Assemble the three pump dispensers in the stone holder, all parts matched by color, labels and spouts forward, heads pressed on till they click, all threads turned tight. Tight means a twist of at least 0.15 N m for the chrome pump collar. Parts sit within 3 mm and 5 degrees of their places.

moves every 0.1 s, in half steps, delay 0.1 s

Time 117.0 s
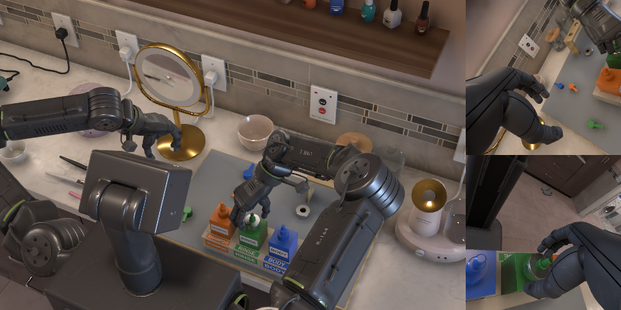C549 R489796464500600500411500455044t513511605i520568606m505568606r492534556l482533550e541717421 L442762488500600500416500446044t513489605i520433606m505433605r492466556l482467549e348721460

R501500497500504500500t499505500i500495500m500494500
R501500497500506500500i500495500
R500498496500506500500t500505500i500494500m500494500
R500498496500508500500t500505500i500494500m500494500
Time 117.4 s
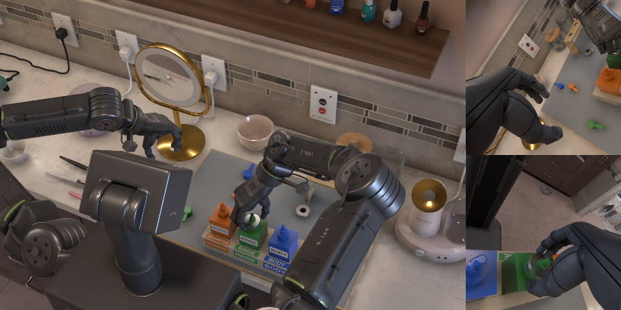C549 R489796464500600500410500457036t512514605i520564606m505563606r492534556l482533550e541717420 L442762488500600500416500446044t513489605i520433606m505433605r492466556l482467549e348721460

R501498497500518500500t500505500i500494500m500494500
R501500497502552499500t500501499i500498499m500498499
R501500497502590499500t501509498i499495499m500496498r500500499l500500499
R501500497500616500500t502518496i498492498m499492497r500500497l500500498
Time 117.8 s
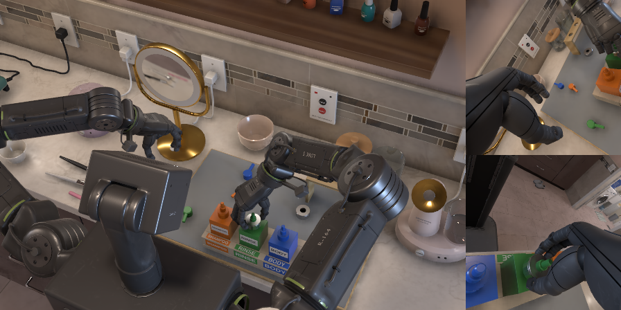C549 R489796464500600500405500469030t512516605i521559606m506559606r492534556l482533550e543716419 L442762488500600500416500446044t513489605i520433606m505433605r492466556l482467549e348721460

R503498497501622502500t503523494i498490497m499490496
R503498497501604502500t503521494i498489497l501500498
R501498497501580502500t503521494i499488497m500488496r500500498l501500498
R499498498500564500500m500489496r500500498
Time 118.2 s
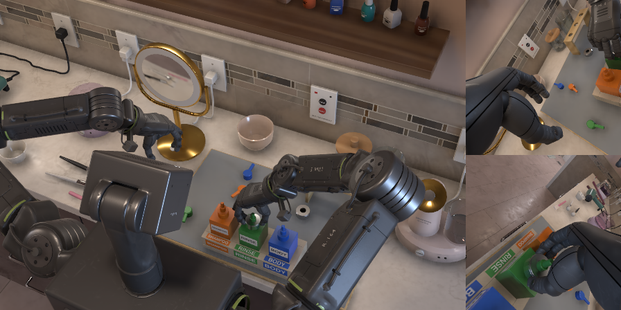C549 R489797464500600500407500536028t512518604i520559605m505559605r492534553l482533548e545705412 L442762488500600500416500446044t513489605i520433606m505433605r492466556l482467549e348721460

R499498498500558500500r500500498l500500498
R499496498503552501500
R501498497502544499500r500500498l500500498e483482500
R502498495499536498500
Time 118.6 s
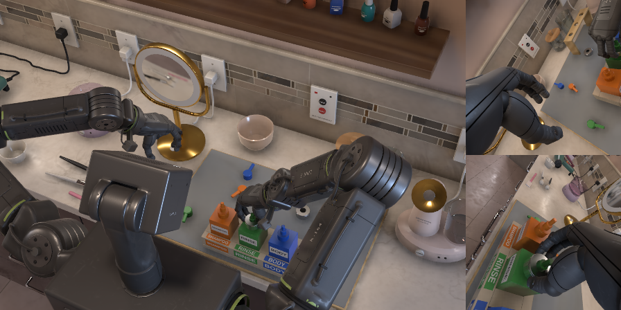C549 R489797464499600500427500568027t512518604i521558605m505558605r492534551l482533546e538697412 L442762488500600500416500446044t513489605i520433606m505433605r492466556l482467549e349721460

R504502494497534499500
R504502494497534499500r500501498l500501498
R500500496500532500500
R501498497500532500500
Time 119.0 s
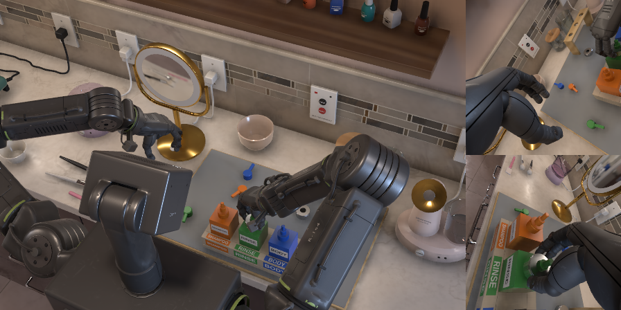C549 R489797464500600500443500582027t512518604i521558605m505558605r492534549l482534544e538696412 L442762488500600500416500446044t513489605i520433606m505433605r492466556l482467549e349721460

R500498496500532500500
R499498498500552500500r499501499l500501500
R499498498503584501500e517540515
R499500498502610499500e516564530
